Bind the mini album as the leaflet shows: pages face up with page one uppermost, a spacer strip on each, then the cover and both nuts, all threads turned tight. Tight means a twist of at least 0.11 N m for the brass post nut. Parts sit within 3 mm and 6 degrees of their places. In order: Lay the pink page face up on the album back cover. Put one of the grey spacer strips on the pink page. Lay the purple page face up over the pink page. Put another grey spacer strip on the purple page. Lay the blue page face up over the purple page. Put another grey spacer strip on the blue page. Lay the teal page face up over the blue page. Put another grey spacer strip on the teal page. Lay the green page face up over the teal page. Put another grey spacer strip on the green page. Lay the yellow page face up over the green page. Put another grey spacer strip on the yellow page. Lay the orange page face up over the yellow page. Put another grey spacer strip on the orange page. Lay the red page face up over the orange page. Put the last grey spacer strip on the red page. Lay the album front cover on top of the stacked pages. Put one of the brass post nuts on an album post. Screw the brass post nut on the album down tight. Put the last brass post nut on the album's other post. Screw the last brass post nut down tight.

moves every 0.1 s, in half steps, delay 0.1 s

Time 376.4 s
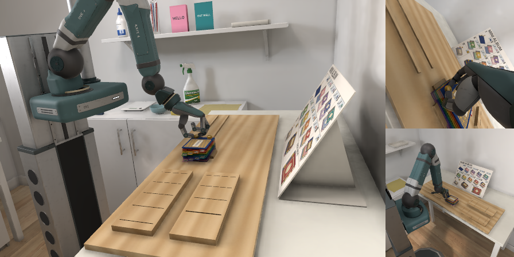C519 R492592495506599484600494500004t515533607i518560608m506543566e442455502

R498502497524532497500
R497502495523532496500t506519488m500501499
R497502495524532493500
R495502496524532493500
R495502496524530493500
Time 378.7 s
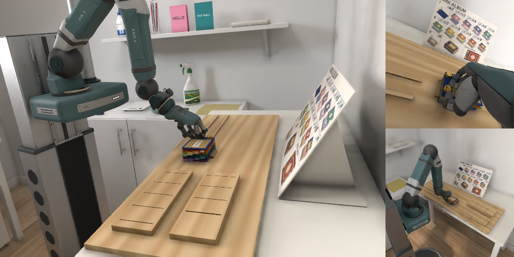C519 R491592495521595522583495444007t513532606i518563608m506545562e444457499

Rt504496500i499502500m500499508
Rt503499500m500500506
Rt501501500i500499500m500500505
Rt500502500
hold
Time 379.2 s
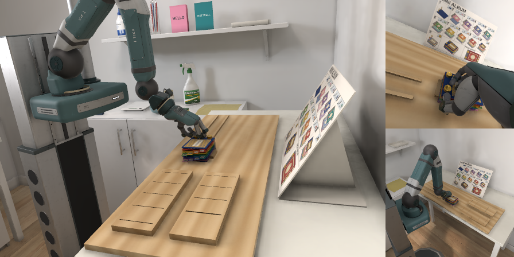C519 R491592495521595522583495444014t517526606i517567608m506543572e444458499

hold
Rt500499500i500501500
hold
R500496500i500501500
R500486500
R500474500t499492501i499509500
R500462500t498489502i498512501
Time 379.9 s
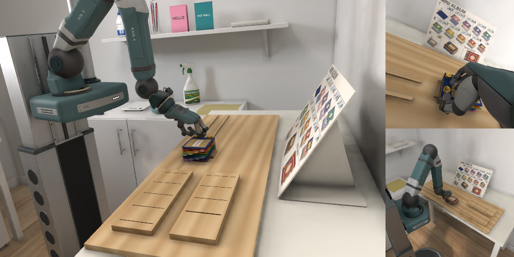C519 R491591495521595522583495444014t517526607i517568608m506543574e443457499

R500452500498498501500t499490501
R500440500493492504500
R500434500488484507500t500498500
R499434503485480509500
R499438503482476513500
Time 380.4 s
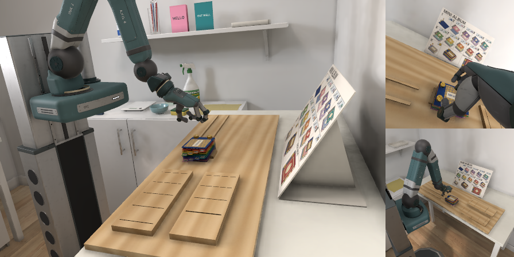C519 R491575495516597517588494452031t516515608i516579609m506543574e425444504

R501440502482474513500
R501442502482474513500
R499446503484474512500
R499452503486478511500
R501462502488482507500
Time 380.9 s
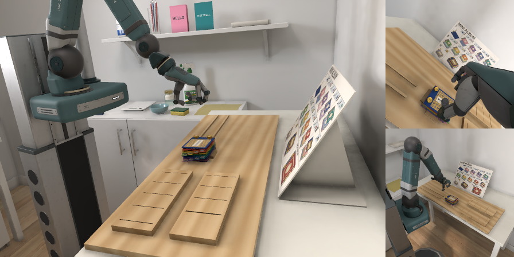C519 R490562495504600505596498472031t516515608i516579609m506543574e412438507

R501474502491488505500
R501486502
hold
R500500500500500500500
hold
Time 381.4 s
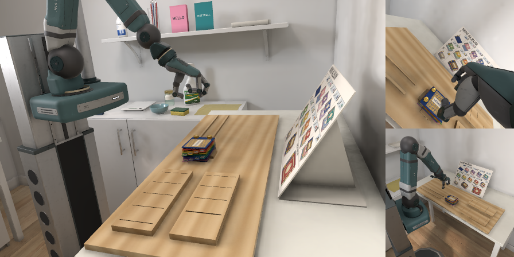C519 R490557495500600500598500479031t516515608i516579609m506543574e406437509

hold
hold
hold
hold
hold
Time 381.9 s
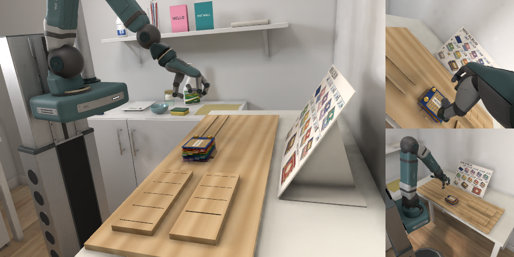C519 R490557495500600500598500479031t516515608i516579609m506543574e406437509

hold
hold
hold
hold
hold
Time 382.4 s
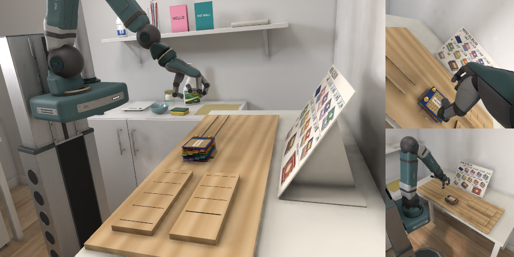C519 R490557495500600500598500479031t516515608i516579609m506543574e406437509

done
